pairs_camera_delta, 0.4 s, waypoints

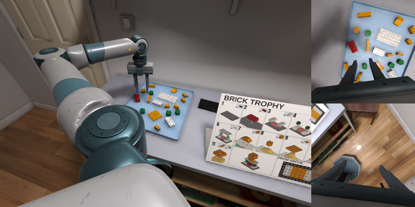R 466 387 78, 0 75 66, 38 61 -70, 128. L -77 -75 802, 0 76 65, 100 1 -2, 46. Base. Head 68 41. Camera 590, 0 -75 -66

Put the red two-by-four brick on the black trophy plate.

R: position x=+0 y=+1 z=+0 | L: position x=-44 y=-9 z=+72 rotation rx=+0.8 ry=-9.3 rz=-7.7 | base forward=+0 left=+0 turn_left=+0.0
